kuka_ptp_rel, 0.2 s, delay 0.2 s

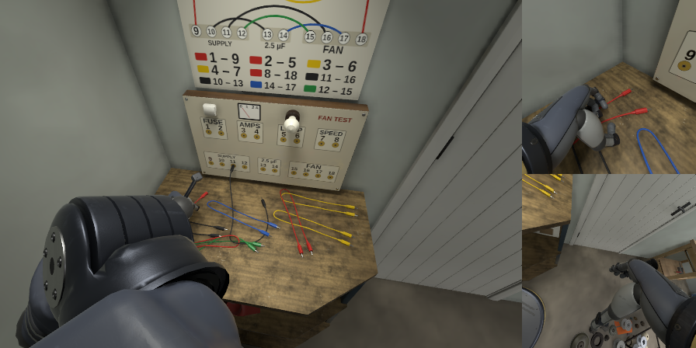R joints -9 4 -6 139 0 -101 1, 360 -193 160, -14 -6 -99, 98 10 -14, 96, tips 15 -12 123, 21 106 124, 4 106 125, -13 107 122, -28 104 102. L joints -38 24 32 104 -6 -59 113, 243 624 39, 45 16 -88, 33 -94 0, 18, tips 17 -24 106, 17 -70 108, 6 -43 74, -10 -40 66, -21 -39 59. Torso joints 815. Base. Head 49 46. Camera 103 61 728, 46 53 -72, 76 -65 0

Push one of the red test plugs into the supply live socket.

R: PTP_REL {A1 0.14, A2 -0.05, A3 -0.13, A4 -0.13, A5 -0.13, A6 -0.06, A7 0.03}
L: PTP_REL {A1 2.70, A2 3.68, A3 -2.24, A4 -4.62, A5 2.03, A6 2.16, A7 -1.21}
L: GRIP(10.6)
L: SET_thumb({thumb_x 0.2, thumb_y -5.3, thumb_z -0.4})
L: SET_index({index_x 0.2, index_y 5.1, index_z 0.0})
